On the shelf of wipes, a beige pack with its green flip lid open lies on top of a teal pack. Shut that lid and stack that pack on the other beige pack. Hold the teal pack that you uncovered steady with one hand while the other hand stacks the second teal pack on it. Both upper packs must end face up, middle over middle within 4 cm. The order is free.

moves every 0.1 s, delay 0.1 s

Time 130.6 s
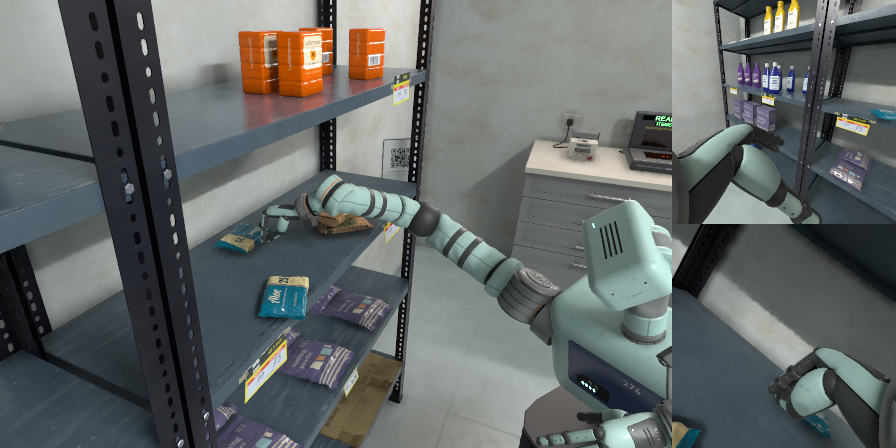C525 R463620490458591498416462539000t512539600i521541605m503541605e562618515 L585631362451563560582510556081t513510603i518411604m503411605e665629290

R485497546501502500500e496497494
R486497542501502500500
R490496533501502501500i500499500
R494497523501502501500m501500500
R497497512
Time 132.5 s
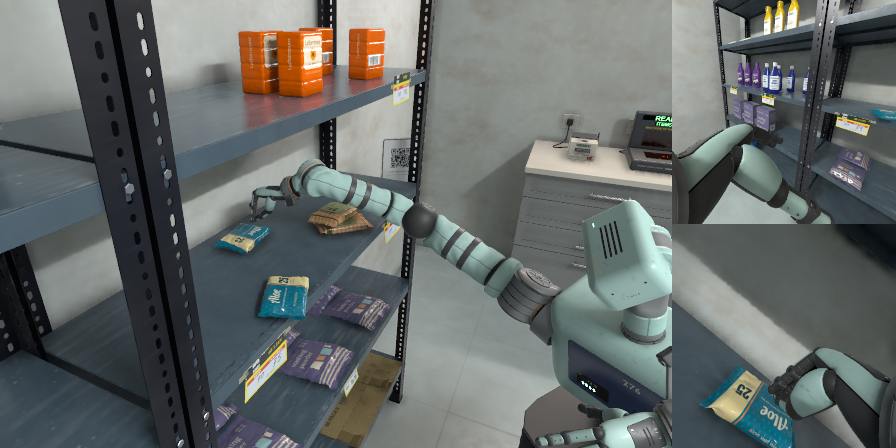C525 R453619517458591502418462542000t512538600i521541605m504540605e559618511 L585631363451564560582510556081t525520599i519406602m503397602e665629290

Lt513504494i501491494m500493497
Lt512502495i501490493m500494498
Lt513503494m500495498
Lt510501496i501493495
Lt510501495i501493494
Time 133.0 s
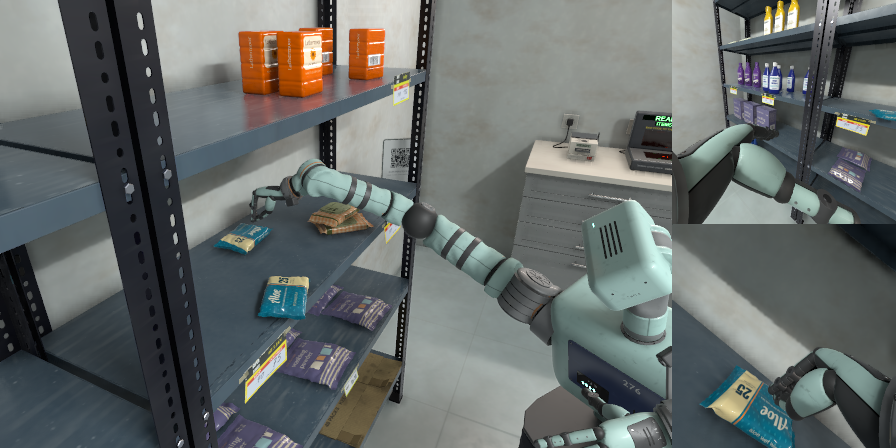C525 R453619517458591502418462542000t512538600i520541605m504540605e559618511 L585631363451564560582510556081t544525592i520395596m503384596e665629290

Lt513502492i501493495
Lt514501491i501494494
Rm499500500 Lt514500490i501494494
Lt513501488i500495495
L502498500t513500488
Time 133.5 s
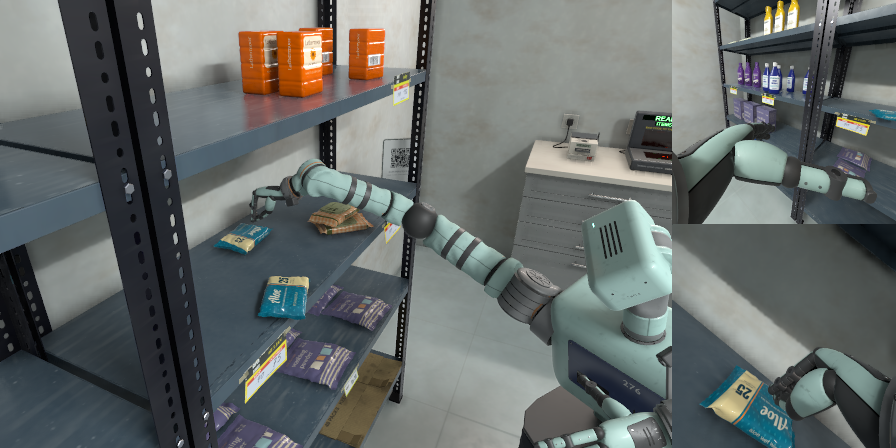C525 R453619517458591502418462542000t512538600i520541605m504540605e559618511 L585631363451564560582510556081t564521584i522386589m503383596e665629290

L503497500t511498490
Lt510497491
Lt510497488
Lt510496487
Rm501500500 Lt509497487
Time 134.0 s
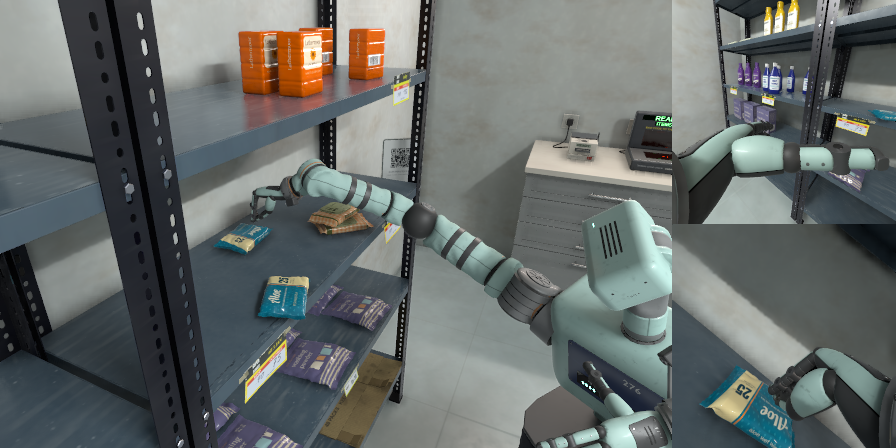C525 R453619517458591502418462542000t511538600i520541605m503540605e559618511 L585631363451564560582510556081t582517569i521383586m503383596e665628290

R500501500501500500500 L498499502499501501500t507497490
R496508501502502499500 L491501507497504503500t506496491
R493515502503503499500 L481502513495507505500t507495487
R492520503504504498500 L470503519494511506500t506495486
R494521503503503499500 L463504525494513506500t506495485
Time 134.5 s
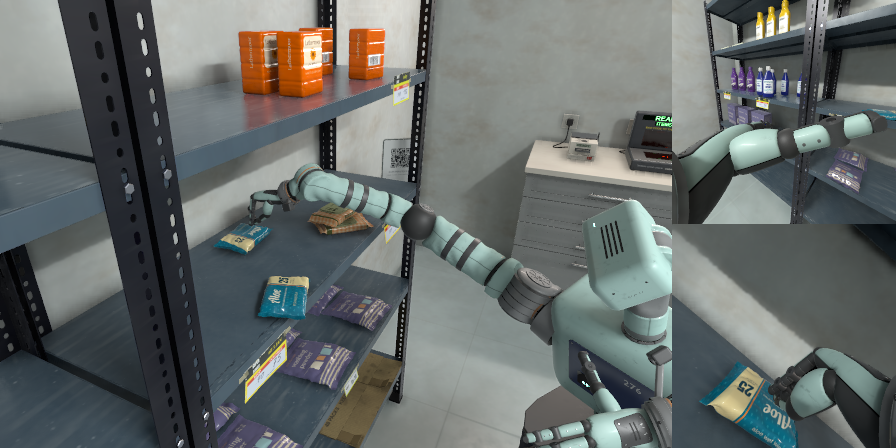C525 R451623517459591505418461542000t512538600i520541605m504540605e558619510 L580632366452564560585516551081t594510552i521383586m503383596e658631291

R499519500 L460504527494513506500t504495486
R508513494501501500500 L459502527495512506500t503496487
R517505486t498503499i499494497m500498499 L459501527496510505500t502497487
R522501480t500516493i497485493m500493496 L459501528495509506500
R523500478t503527485i495478487m501489493 L459501529494508507500
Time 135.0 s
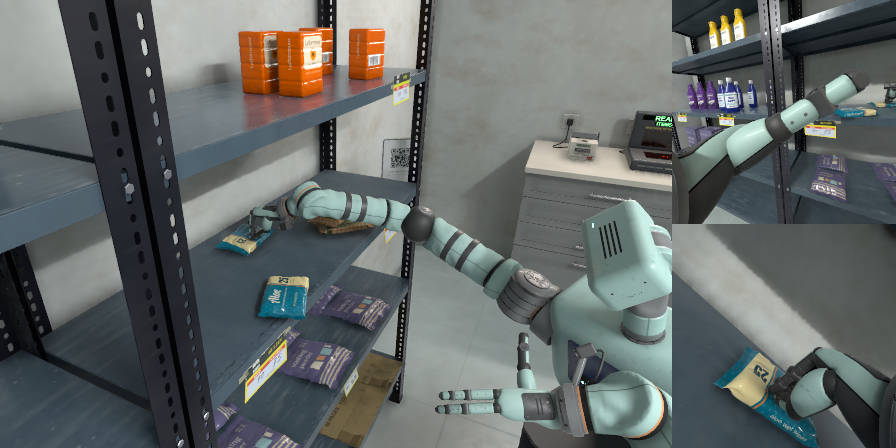C525 R451632516460591510419460544000t512538600i521541605m504541605e560621514 L560634378460567563592527529081t601502532i521383586m503383596e631641299

R523500478t504527484i495478487m502488493 L459502530493507508500
R523500478i498478486m503488493 L461501532491506509500
R523500477499499499500i498479487 L462501533490506511500
R524500477t505522486 L463501534490506513500
R521496480 L464501534489506514500
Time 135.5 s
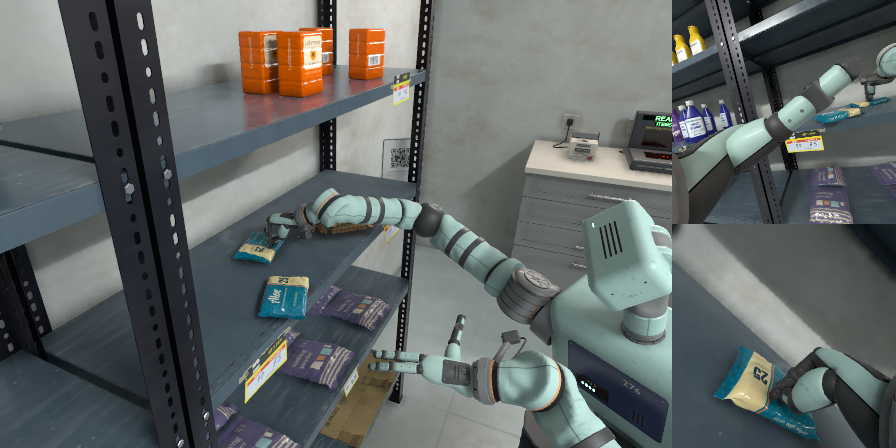C525 R464632504460591510419460544000t511546599i517535603m502541605e567621521 L535636397460571558590544508081t603499526i521383586m503383596e611645316

R516488485t506521487 L465501535488507515500
R510483490t506522486i497481487m502487492 L465502535487507515500
R505480495i497481488 L466501535487506516500
R503483498 L468501535487506517500
R503490499i497482488 L470501533487506517500
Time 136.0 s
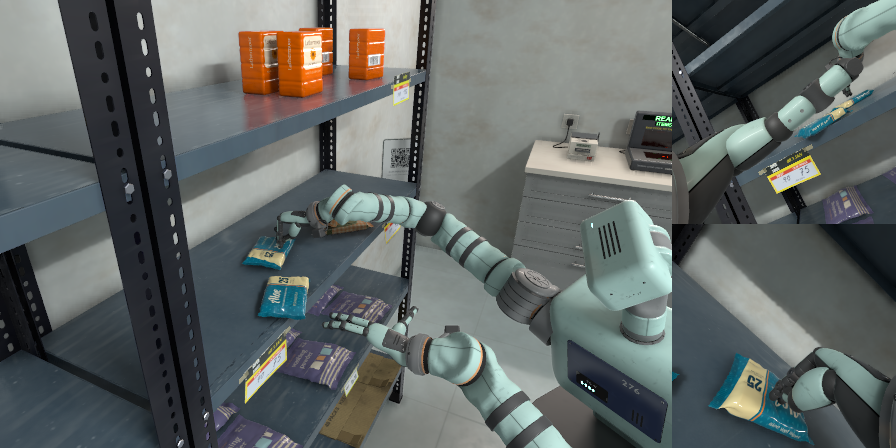C525 R471628497461592509419461544000t511546599i517535602m503541605e568621521 L516638414450572548577562487081t603499526i521383586m503383596e599644337

R502496500t504513494i499490494m501491495 L475501527489505514500
Rt503509497i500493495m501493496 L483500519493503510500
Rt503510496i500492494 L490498510496502507500
Rt502503500i502498496m501495497 L497497503
Rt501495503i503502500m501496498 L501498500
